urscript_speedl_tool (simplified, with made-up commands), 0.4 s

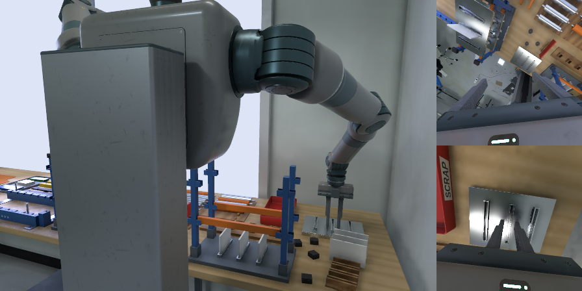R 463 511 1124, 0 100 0, 93 0 -36, 29. L -291 57 1194, -22 91 -34, 92 32 25, 128. Base. Camera 1342, 0 17 99, 100 0 0

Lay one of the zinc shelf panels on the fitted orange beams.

right: speedl(in_tool([0.000, 0.001, 0.001, 0.00, 0.00, 0.00]), a=5)
right: rq_move(255)
left: speedl(in_tool([0.000, 0.000, 0.000, 0.00, 0.00, 0.00]), a=5)
left: rq_move(0)
set_base([0.000, 0.000, 0.000])
